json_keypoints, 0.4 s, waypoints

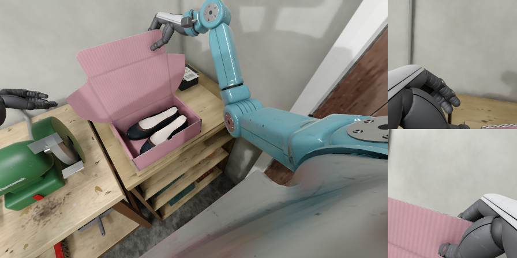R 626 -236 338, 29 60 -74, 91 6 40, 0, tips 16 39 124, 21 53 125, 3 50 125. L 614 107 277, 31 -72 -62, -92 -40 0, 30, tips 15 -25 124, 21 -69 126, 4 -69 125. Base. Head -34 52. Camera 99 -43 581, 51 -35 -78, -56 -83 0
{"right": {"points": [590.6, -308.8, 427.3, 616.5, -237.0, 334.2, 634.7, -235.8, 342.3], "thumb": [16.0, 39.0, 123.5], "index": [20.9, 52.8, 124.9], "middle": [3.1, 49.6, 124.9]}, "left": {"points": [576.6, 193.7, 350.9, 591.3, 97.1, 277.0, 637.0, 116.8, 277.1], "thumb": [15.3, -24.5, 124.4], "index": [21.0, -69.3, 125.6], "middle": [4.3, -69.2, 125.0]}, "base": [0.0, 0.0, 0.000], "head": [-0.599, 0.902]}

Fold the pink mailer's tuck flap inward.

{"right": {"points": [539.8, -316.4, 395.3, 597.5, -237.3, 325.2, 610.8, -236.3, 340.1], "thumb": [17.5, 55.8, 117.0], "index": [20.0, 42.0, 120.1], "middle": [4.5, 43.5, 121.4]}, "left": {"points": [576.6, 193.8, 350.9, 591.3, 97.2, 276.9, 637.1, 117.0, 277.0], "thumb": [15.4, -24.5, 124.9], "index": [21.0, -69.7, 125.5], "middle": [4.3, -68.9, 124.7]}, "base": [0.2, 0.3, 0.000]}
